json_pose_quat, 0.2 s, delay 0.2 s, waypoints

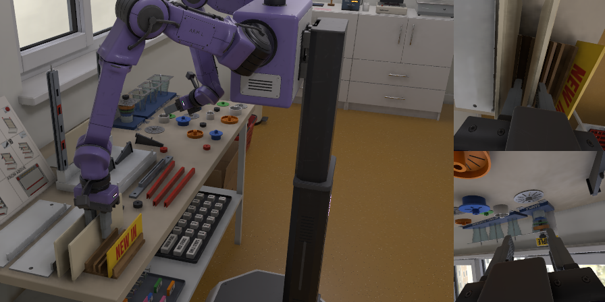R 457 -265 872, 81 -32 -50, 36 93 0, 56. L 358 505 825, 1 0 -100, -100 0 -1, 26. Base. Camera -197 1437 1521, 23 -88 -41, -96 -26 3
{"right": {"position": [0.457, -0.265, 0.872], "rotation": [0.491, 0.160, 0.851, -0.094], "gripper": 0.056}, "left": {"position": [0.358, 0.505, 0.825], "rotation": [0.001, -0.706, 0.708, -0.003], "gripper": 0.026}, "base": [0.000, 0.000, 0.000]}

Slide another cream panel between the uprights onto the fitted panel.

{"right": {"position": [0.458, -0.266, 0.872], "rotation": [0.496, 0.163, 0.848, -0.092]}, "left": {"position": [0.358, 0.505, 0.826], "rotation": [0.002, -0.706, 0.708, -0.003]}}
